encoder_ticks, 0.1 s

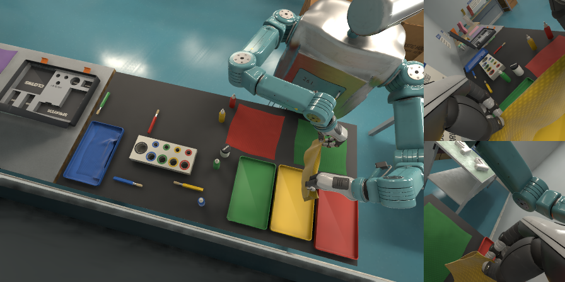R joints 103 10 -79 93 108 -66 -19, 387 104 277, 0 0 -100, -22 98 0, 0, tips 17 41 122, 21 56 124, 4 52 125. L joints 83 29 -43 78 88 -94 -33, 557 143 277, 0 0 -100, -22 98 0, 0, tips 16 -48 121, 21 -60 125, 4 -56 123. Torso joints 283. Base. Camera 863 -93 1003, -34 -19 -92, -52 85 2
3224,2159,1149,3110,3274,1293,1827,0,17,41,122,21,56,124,4,52,125,2987,2373,1559,2940,3050,980,1671,0,16,-48,121,21,-60,125,4,-56,123,283,0,0,2048

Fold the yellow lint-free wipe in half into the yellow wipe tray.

3224,2160,1150,3112,3273,1294,1828,1,17,52,118,21,49,121,5,47,122,2988,2373,1558,2942,3049,980,1672,0,17,-57,118,20,-50,121,4,-55,123,283,0,4,2048
